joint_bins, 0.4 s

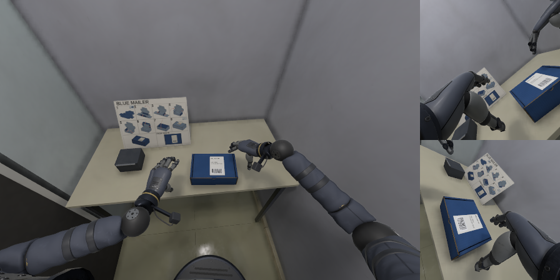R joints 30 35 -40 101 52 -54 -7, 553 -111 179, 13 13 -98, 68 71 18, 96, tips 15 -12 123, 22 105 124, 4 106 125, -13 107 122, -28 104 102. L joints 6 56 -57 132 -43 -56 87, 440 169 203, 61 -9 -79, -78 11 -62, 96, tips 15 12 123, 21 -104 125, 4 -106 125, -12 -107 122, -28 -103 103. Torso joints 815. Base. Camera 130 4 747, 69 4 -73, 5 -100 0

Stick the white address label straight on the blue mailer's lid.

98 149 148 169 96 125 176 255 128 128 128 128 128 128 128 128 128 128 128 128 128 128 128 128 128 128 128 128 128 128 255 128 128 128 128 128 128 128 128 128 128 128 128 128 128 128 128 128 128 128
